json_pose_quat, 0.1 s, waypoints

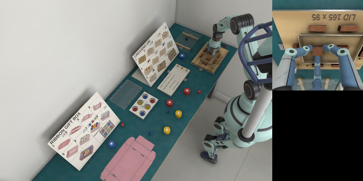R 387 -395 30, 0 0 -100, 50 87 0, 28, tips 0 -24 146, 21 12 146, -17 9 144. Base. Camera 52 911 1443, 38 -39 -84, -80 -59 -8
{"arm": {"position": [0.387, -0.395, 0.030], "rotation": [0.000, -0.259, -0.966, 0.002], "gripper": 0.028, "thumb": [0.000, -0.024, 0.146], "index": [0.021, 0.012, 0.146], "middle": [-0.017, 0.009, 0.144]}, "base": [0.000, 0.000, 0.000]}

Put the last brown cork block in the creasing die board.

{"arm": {"rotation": [-0.001, -0.266, -0.964, 0.002], "gripper": 0.037, "thumb": [0.000, -0.029, 0.146], "index": [0.024, 0.014, 0.146], "middle": [-0.021, 0.011, 0.144]}}
